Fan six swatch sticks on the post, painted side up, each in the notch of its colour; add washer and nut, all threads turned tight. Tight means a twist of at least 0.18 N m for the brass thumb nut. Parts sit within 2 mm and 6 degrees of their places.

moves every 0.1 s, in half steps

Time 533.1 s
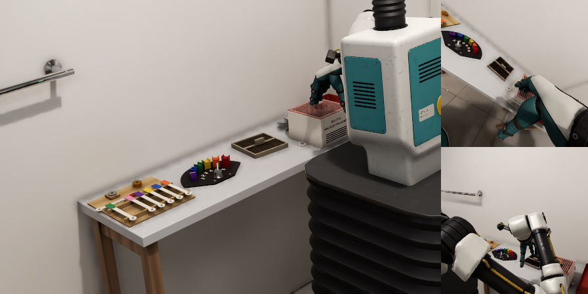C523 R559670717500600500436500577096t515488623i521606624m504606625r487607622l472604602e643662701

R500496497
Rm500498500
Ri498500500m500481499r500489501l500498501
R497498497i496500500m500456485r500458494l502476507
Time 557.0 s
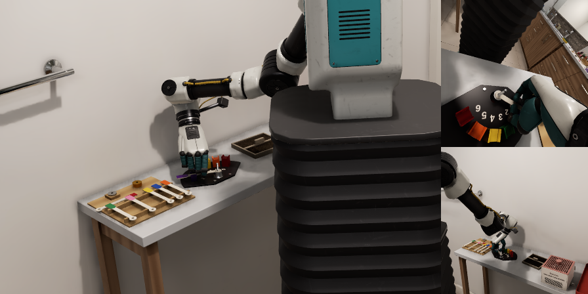C523 R469706700500600500515500401001t517534606i518556608m506544569r490541561l479540555e525634683

Rt500496500i500504499
Rt500496501
hold
R500494500
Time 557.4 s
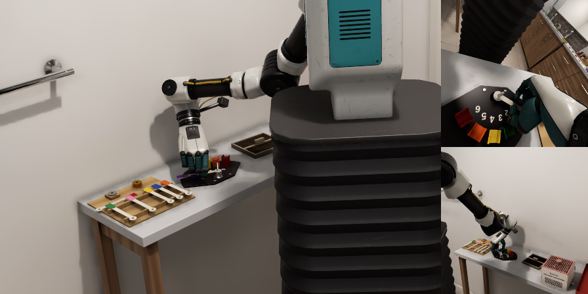C523 R470706700500600500515500401005t518532606i519560607m506544569r490541561l479540555e525634683

R500486500t499497501
R498474499
R500460497500502500500t499500500i500501500m500500501r500500501l500500501
R490452484500514500500t500502500i499501501m500500502r500500502l500500502
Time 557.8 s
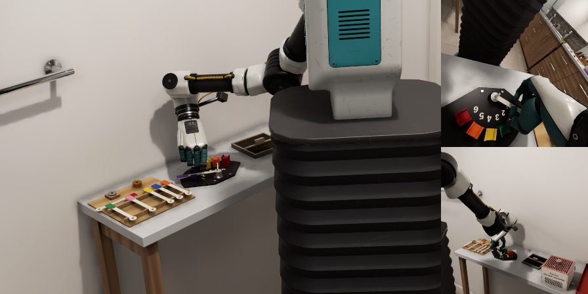C523 R469701700500600500514500401007t517530607i518561607m506544569r490541562l479540556e527634684

R475456468500536500500m500500504l500499503
R459468450500558500500m500500502r500500502
R449482439500572500500t501501500m500500502r500500502
R443492434499578502500m500500502l500500501
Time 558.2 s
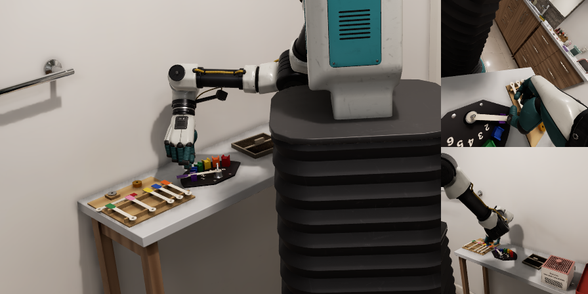C523 R461696691500600501475501403006t517532607i518562608m506544572r490541564l478539558e535636686

R442498433499582502500r500500502
R445502438499576502500
R453506447499564502500m500500501r500499501
R464512459499550502500
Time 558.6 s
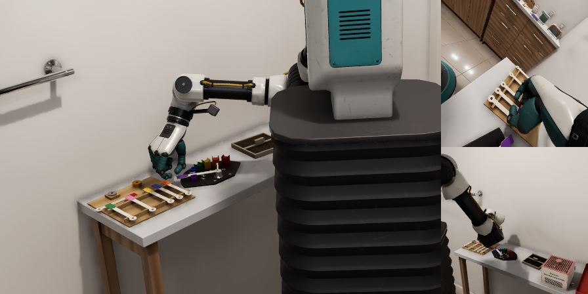C523 R451697679500600500433500426005t518532607i518562608m506544574r491540566l478539559e540642678

R475518471502534501500
R486518483502520501500
R494514492500510500500
R500508497
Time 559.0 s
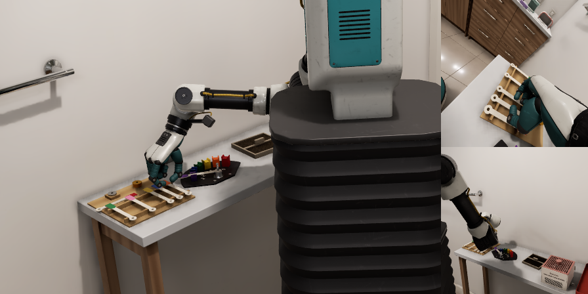C523 R448700677500600500423500436005t518532607i518562608m506544574r491540566l478539559e540645672

hold
hold
hold
R500502497
R501508498
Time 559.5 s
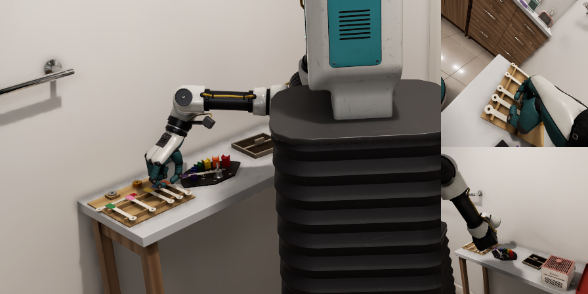C523 R448701676500600500423500436005t518532607i518562608m506544574r491540566l478539559e540645671

R501522498
R501530498
R501526498
R501514498
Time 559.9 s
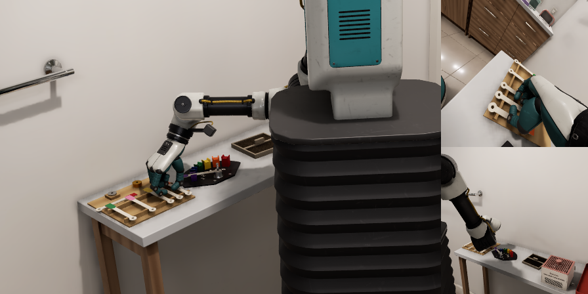C523 R448707677500600500424500436005t518532607i518562608m506544574r491540566l478539559e539646670

hold
hold
R501498498
hold
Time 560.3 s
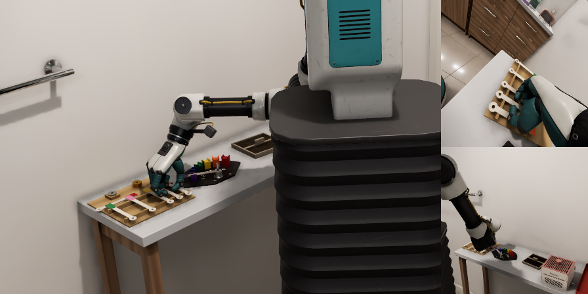C523 R448707676500600500424500436005t518532607i518561608m506544574r491540566l478539559e539646669

hold
hold
Rt500505500i501495500
hold
Ri501495500
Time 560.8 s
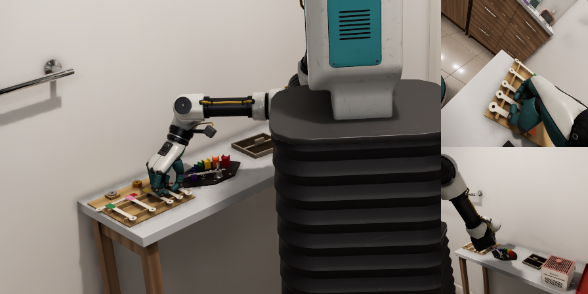C523 R448707677500600500424500436000t518536607i519558608m506544574r491540566l478539559e539646669

Rt500500499i500497500
Rt500499498i500497498m500500499r500500499
Rt500500498m500500497r500500497l501500498
Rt500502499i500497499
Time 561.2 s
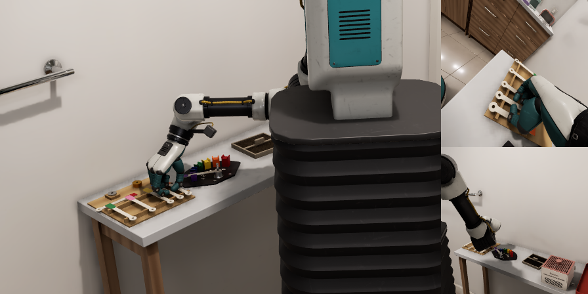C523 R448707677500600500424500436001t517534606i519556608m506544573r491540565l479539559e539646669

Rm500500497r500500497l501500497
Rm500500497
Rr499501498l500501498
Rt501503499
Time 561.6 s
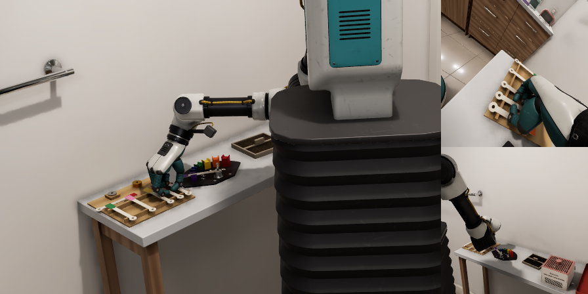C523 R448707676500600500424500436001t517534607i518556608m507544569r490540562l479540556e539646669

hold
R500494500
R501488498
R501476498
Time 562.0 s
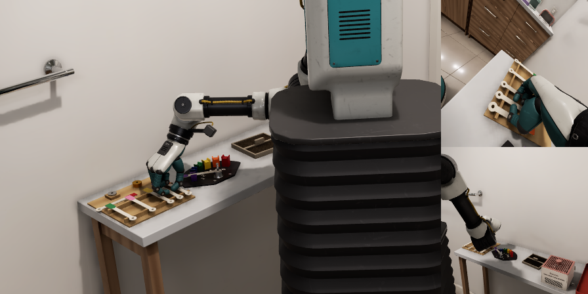C523 R448706677500600500424500436000t518534607i518556609m507544569r490541561l479540555e539646670

R503464500503498500500
R511456515502490501500
R525454532500480500500
R541462553500468500500
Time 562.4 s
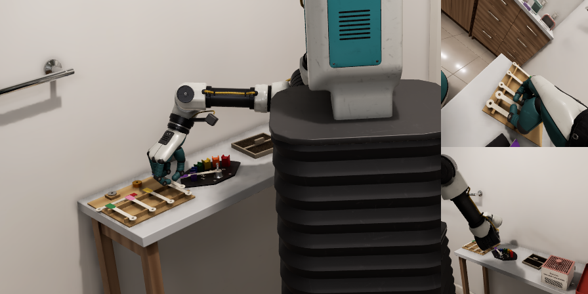C523 R451699680499600500428500431000t518534607i518556609m507544569r490541561l479540555e542643676

R552476565500458500500
R560488574500452500500
R559494576498452499500
R556496570498454499500
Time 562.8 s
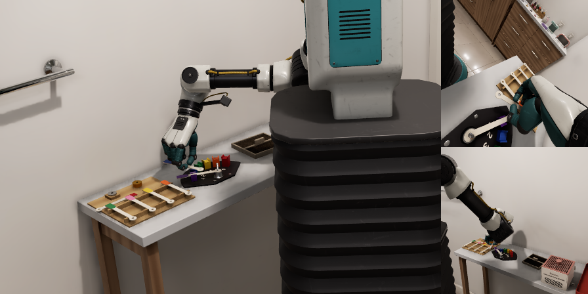C523 R461696694499600500452500412000t518534607i518556609m507544569r490541561l479540555e544634689

R546498560500460500500
R536502544500470500500
R527502530501478498500
R519502518501486498500
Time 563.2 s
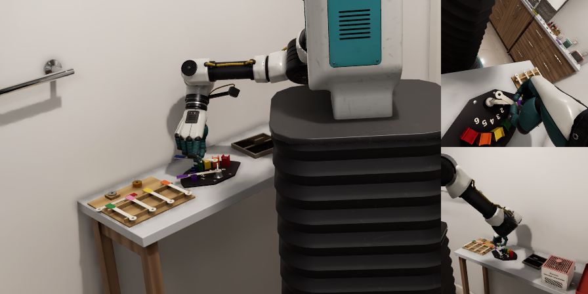C523 R469697704499600500472500404000t518534607i518556609m507544569r490541561l479540555e541630694

R509502511
R505500504500496500500
hold
hold
